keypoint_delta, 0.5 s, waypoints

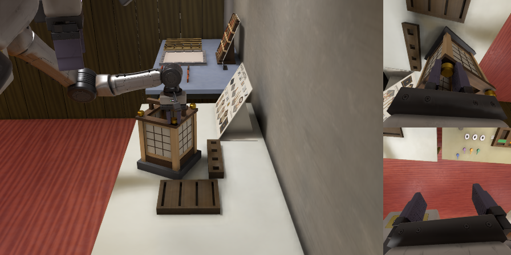R -208 165 613, 0 100 0, 24 0 -97, 94. L -75 588 1235, 0 100 0, -100 0 1, 25. Base. Camera 854, -1 45 89, 100 2 0

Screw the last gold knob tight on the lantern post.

R500500499501500502499500502 L500504500524499526477499474 B500500500
